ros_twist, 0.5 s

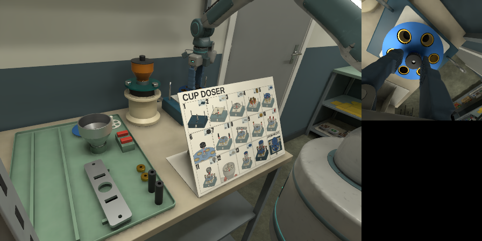R 721 -35 144, 3 -7 -100, 36 -93 7, 43. Base. Camera -3 557 483, 70 -50 -50, -54 -84 8

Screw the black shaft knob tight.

twist: {linear: {x: 0.024, y: 0.024, z: 0.001}, angular: {x: 0.01, y: -0.01, z: 1.85}}
gripper: {position: 0.043}
cmd_vel: {linear: {x: 0.000, y: 0.000}, angular: {z: 0.000}}
